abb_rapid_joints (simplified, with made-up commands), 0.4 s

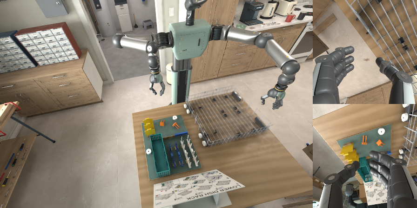R joints 138 69 -124 129 -79 6 67, 471 -340 301, 28 1 -96, 16 99 5, 20, tips 0 -20 145, 23 18 147, 0 18 147, -23 19 147. L joints 97 39 -109 51 -81 11 154, 653 442 173, 2 5 -100, -61 -79 -5, 48, tips 0 34 145, 23 -32 147, 0 -32 146, -23 -32 147. Torso joints 838. Base. Camera 1213 -391 1014, -66 2 -75, 14 99 -10
T_ROB_R: MoveAbsJ [138.2,68.5,-124.3,128.8,-79.3,6.0,67.1], v10, fine, tool0;
T_ROB_R: g_MoveTo 20.5;
T_ROB_R: Set_thumb [0.0,-20.1,145.0];
T_ROB_R: Set_index [23.0,18.5,146.7];
T_ROB_R: Set_middle [0.0,18.1,146.5];
T_ROB_R: Set_ring [-23.0,19.0,146.6];
T_ROB_L: MoveAbsJ [96.8,39.1,-109.1,50.6,-80.9,10.5,154.2], v10, fine, tool0;
T_ROB_L: g_MoveTo 48.2;
T_ROB_L: Set_thumb [0.0,33.9,145.2];
T_ROB_L: Set_index [23.0,-31.6,146.7];
T_ROB_L: Set_middle [0.0,-32.0,146.3];
T_ROB_L: Set_ring [-23.0,-32.0,146.6];
Set_torso [837.6];
Set_base [0.0,0.0,0.0];

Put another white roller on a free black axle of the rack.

T_ROB_R: MoveAbsJ [138.0,67.8,-124.2,128.7,-79.1,6.1,67.6], v500, fine, tool0;
T_ROB_R: g_MoveTo 20.4;
T_ROB_R: Set_thumb [0.0,-20.3,144.4];
T_ROB_R: Set_index [23.0,18.8,146.9];
T_ROB_R: Set_middle [0.0,18.0,146.6];
T_ROB_R: Set_ring [-23.0,18.5,147.0];
T_ROB_L: MoveAbsJ [96.5,38.9,-109.3,49.7,-80.7,10.9,153.6], v600, fine, tool0;
T_ROB_L: g_MoveTo 48.6;
T_ROB_L: Set_thumb [0.0,33.8,145.3];
T_ROB_L: Set_index [23.0,-31.5,146.8];
T_ROB_L: Set_middle [0.0,-32.1,146.2];
T_ROB_L: Set_ring [-23.0,-32.1,146.5];
Set_base [-30.3,-65.9,-11.1];
